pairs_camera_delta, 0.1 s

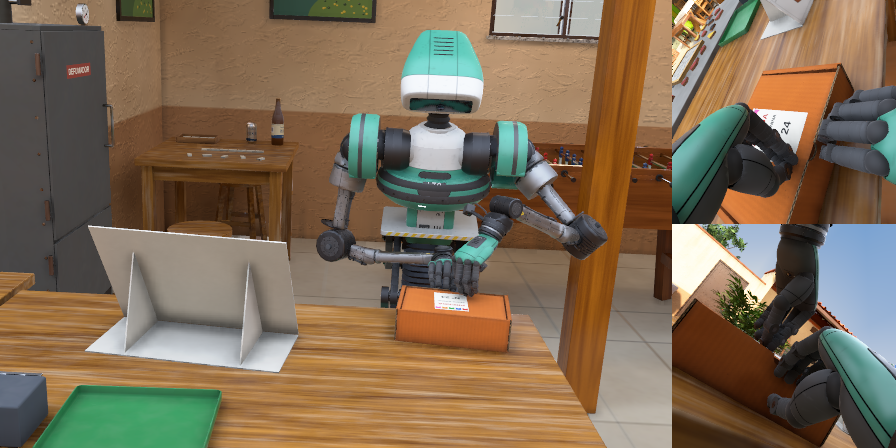R 282 179 1808, -13 76 -64, -4 -65 -76, 20, tips 15 29 125, 21 64 125, 4 64 125, -13 65 122, -28 67 109. L 307 156 1748, -5 97 24, 80 -11 59, 0, tips 11 -42 122, 21 -48 125, 4 -51 125, -13 -51 122, -27 -53 109. Base. Camera 1461, 4 -96 -26

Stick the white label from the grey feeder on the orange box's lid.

R: position x=+1 y=-11 z=+10 grip=+3 thumb thumb_x=+0 thumb_y=-2 thumb_z=+0 index index_x=+0 index_y=+3 index_z=+0 middle middle_x=+0 middle_y=+3 middle_z=+0 ring ring_x=+0 ring_y=+3 ring_z=+0 little little_x=+0 little_y=+3 little_z=+0 | L: position x=+4 y=-18 z=-4 rotation rx=+0.5 ry=+0.5 rz=+0.1 grip=+1 thumb thumb_x=+1 thumb_y=-1 thumb_z=+0 index index_x=+0 index_y=+1 index_z=+0 middle middle_x=+0 middle_y=+2 middle_z=-1 ring ring_x=+0 ring_y=+0 ring_z=+0 | base forward=+0 left=+0 turn_left=+0.0
